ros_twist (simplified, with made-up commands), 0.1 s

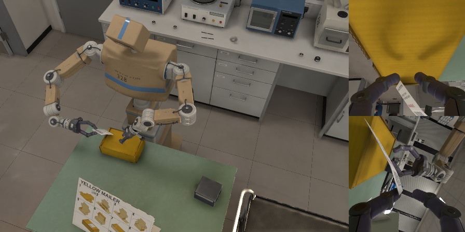R 432 -95 1030, -10 99 -4, -35 0 94, 16, tips 0 -17 146, 0 16 146. L 388 51 972, 1 -58 -82, 100 1 1, 22, tips 0 20 146, 0 -19 146. Base. Camera 1247 667 2506, -58 -20 -79, -34 94 1

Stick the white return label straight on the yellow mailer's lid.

right_twist: {linear: {x: -0.002, y: -0.005, z: -0.001}, angular: {x: 0.00, y: 0.00, z: 0.00}}
right_gripper: {position: 0.017}
right_thumb: {thumb_x: 0.000, thumb_y: 0.000, thumb_z: 0.000}
right_index: {index_x: 0.000, index_y: 0.000, index_z: 0.000}
left_twist: {linear: {x: 0.019, y: -0.001, z: -0.048}, angular: {x: -0.02, y: -0.04, z: 0.02}}
left_gripper: {position: 0.022}
left_thumb: {thumb_x: 0.000, thumb_y: 0.000, thumb_z: 0.000}
left_index: {index_x: 0.000, index_y: 0.000, index_z: 0.000}
cmd_vel: {linear: {x: 0.000, y: 0.000}, angular: {z: 0.00}}
